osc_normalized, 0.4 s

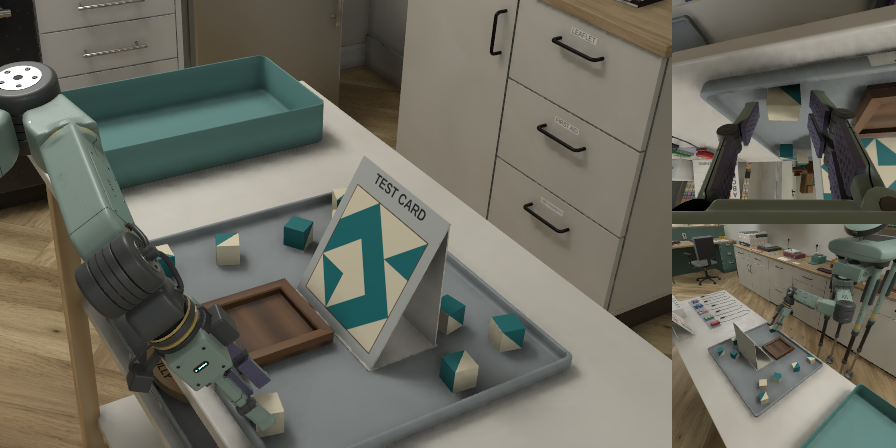R 658 -158 53, 56 -9 -82, 15 99 -1, 52. Base. Camera 334 -933 828, 40 74 -53, 89 -46 4

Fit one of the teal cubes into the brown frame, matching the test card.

[0.008, -0.005, -0.030, 0.000, 0.000, 0.000, 0.98, 0.000, 0.000, 0.000]
